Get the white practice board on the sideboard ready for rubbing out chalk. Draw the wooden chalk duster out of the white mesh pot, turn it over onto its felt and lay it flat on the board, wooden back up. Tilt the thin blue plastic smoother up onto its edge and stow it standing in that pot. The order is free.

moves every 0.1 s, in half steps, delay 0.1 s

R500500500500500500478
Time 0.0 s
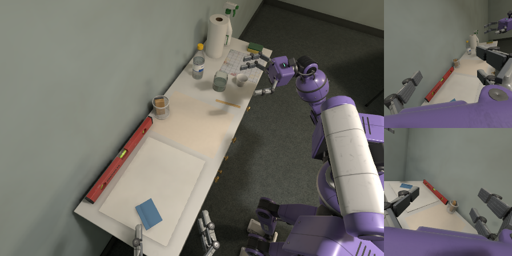C556 R563647408403507476475483595128e674709413 L497631276481510598598510518128e535705210

R489508500500502496500
R470520502497508490500
R445534505494514483500
R425548507492518476500
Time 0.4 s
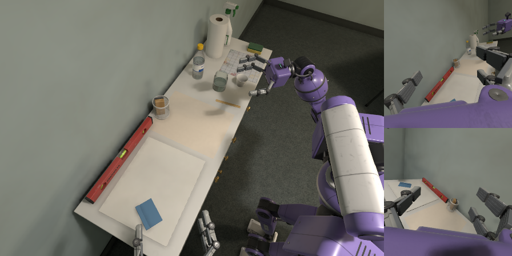C556 R556651409403514481479487597109e674704417 L497631276481510598598510518128e535705210

R416554509493522472500
R412556508492524469500
R410558507491526471500e436426553
R412558508493526472500e421430548
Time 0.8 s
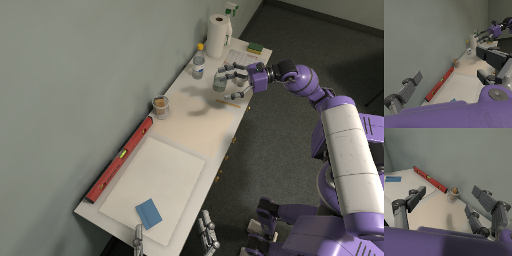C556 R537663411406534495494497600106e664689428 L497631276481510598598510518128e535704210

R414558509493526472500e410432542
R416556509493528474500e398442533
R415554511494528475500e384470519
R413556511494530475500e368496505
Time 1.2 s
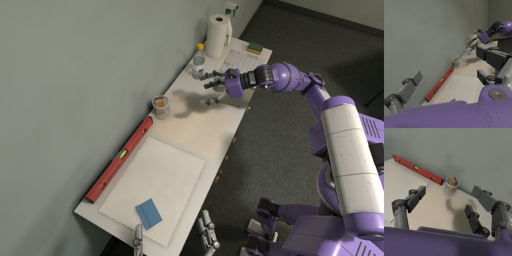C556 R518676413415552511513501599106e642678435 L497631276481510598598510518128e535704210

R411556510494530476500
R410558507494530476500
R414556507498528478500
R421556507498522482500
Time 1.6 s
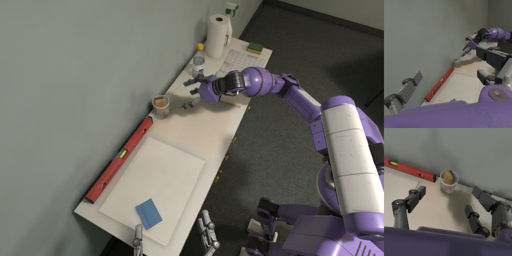C556 R499688415430566525535501594106e613681431 L497631276481510598598510518128e535704210

R435548508498516489500
R456538509
R474524507501504498500
R488512504
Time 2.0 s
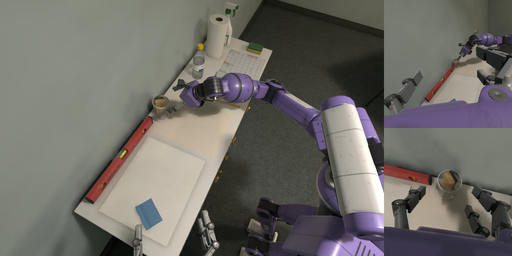C556 R488697417436571530542500591106e602684426 L497631276481510598598510518128e535705210

R496504500
hold
hold
hold
R486514508
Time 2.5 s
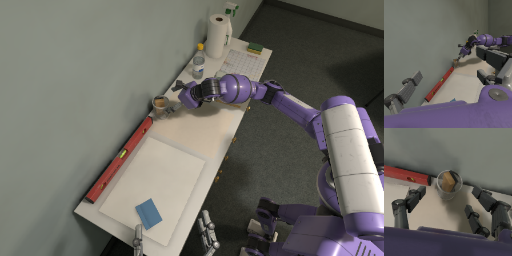C556 R488698418436571530542500591106e601685426 L497631276481510598598510518128e535705210

R473530516
R466540517
R464540517
R466540517
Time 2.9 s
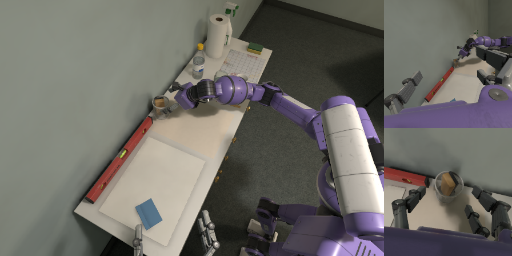C556 R482704421436571530542500591106e598687424 L497631276481510598598510518128e535705210

R467538515
R470532512
R477524511
R488514504
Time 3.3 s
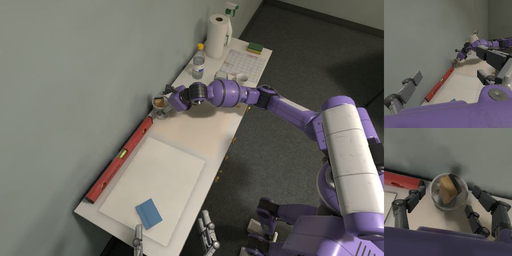C556 R475712424436571530542500591106e595689421 L497631276481510598598510518128e535705210

R497504501
hold
R500500500500500500467
R500500500
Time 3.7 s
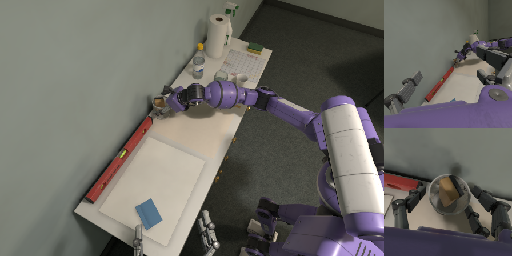C556 R474713424436571530542500591106e594690420 L497631276481510598598510518128e535705210

hold
hold
hold
hold
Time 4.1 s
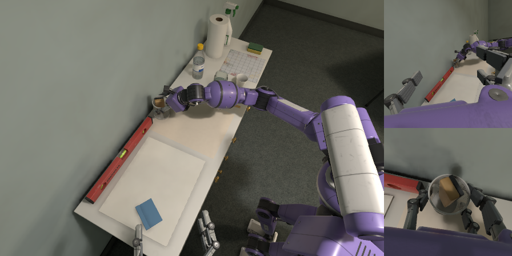C556 R474713424436571530542500591077e594690420 L497631276481510598598510518128e535705210

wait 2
R502494501
R505488498
R516482491
R531484486
R548488479
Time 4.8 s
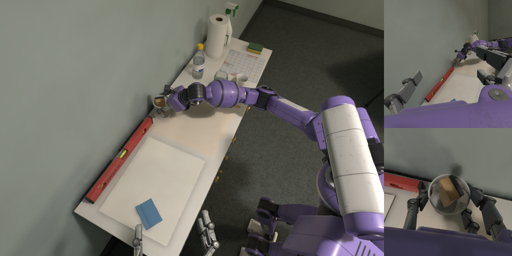C556 R477710423436571530542500591078e597689422 L497631276481510598598510518128e535705210

R562494471
R569498468
R569500468
R559502473
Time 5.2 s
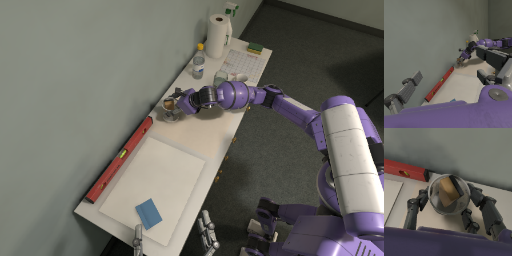C556 R490709417436570530542500591078e607691426 L497631276481510598598510518128e535705210

R546506479
R528512487
R515514495
R505514498
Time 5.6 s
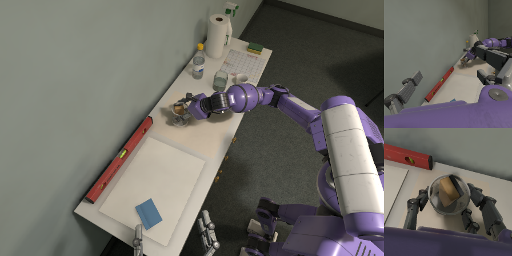C556 R499711413436571530542500591077e613692427 L497631276481510598598510518128e535705210

R503510499
hold
hold
R500502500500500500525
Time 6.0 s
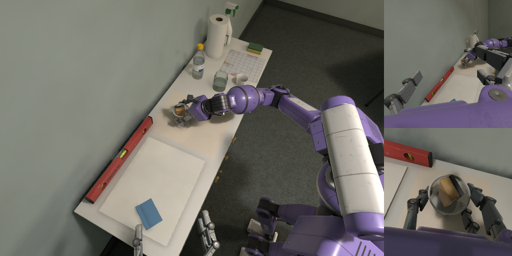C556 R500713413436571530542500591078e613692427 L497631276481510598598510518128e535705210

hold
hold
hold
hold
hold
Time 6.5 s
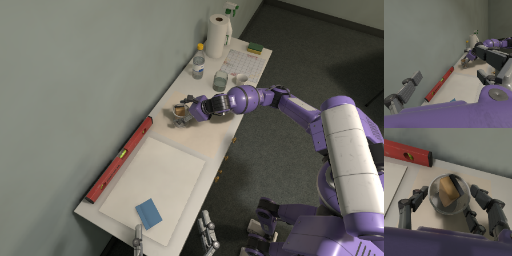C556 R500713413436571530542500591103e613692427 L497631276481510598598510518128e535705210

hold
hold
R503482499498500495500
R505460498495500490500
R508438496493500485500
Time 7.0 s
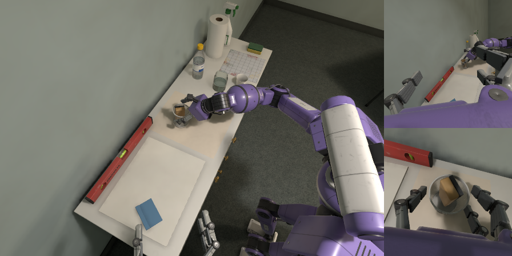C556 R500709412438573529542500591103e611690428 L497631276481510598598510518128e535705210

R508428495490500479500
R505430498493494474500
R503442499495486468500
R498464499497476463500
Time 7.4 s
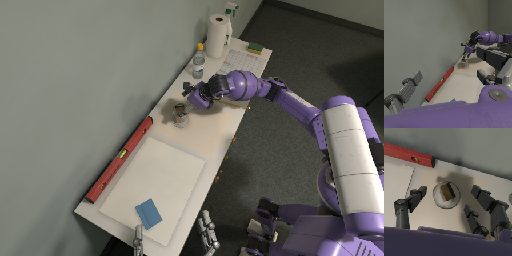C556 R502695412452585522538497593103e601679428 L497631276481510598598510518128e535705210

R493482502498466459460
R490494503499460457460e450430490
R490496505496458458460e453418489
R489494507494458459500e450426480
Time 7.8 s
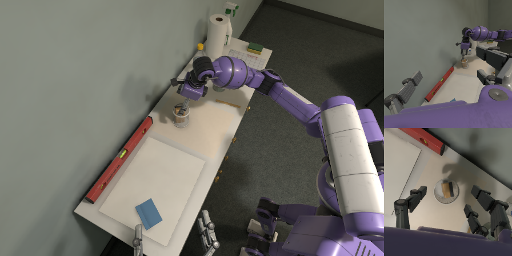C556 R500692412477597510508492599103e590664425 L497631276481510598598510518128e535705210

R490496503492460463500e448434472
R492498504493468472461e460448475
R494498504494478481500e472462479
R497498503497488490500e485474488
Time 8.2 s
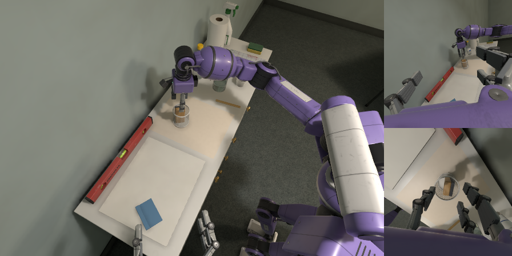C556 R498692413499600500482499598060e580653420 L497631276481510598598510518128e536705210

hold
R500500500500498500500
hold
hold
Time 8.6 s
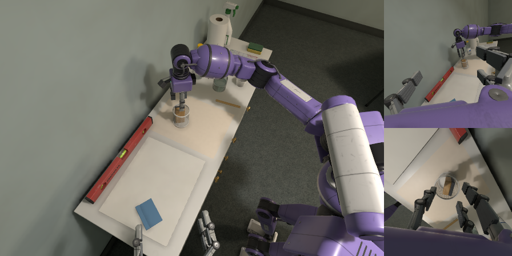C556 R498692413500600500479500598060e579651419 L497631276481510598598510518128e536705210

hold
R500512500500500500491
R499524502
R499530502
R499530502
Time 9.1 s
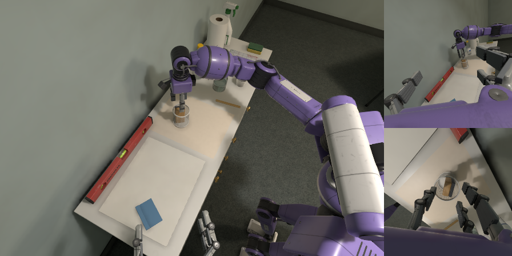C556 R498695413500600500479500598059e580653420 L497631276481510598598510518128e536704210

R500526500
R500520500
hold
hold
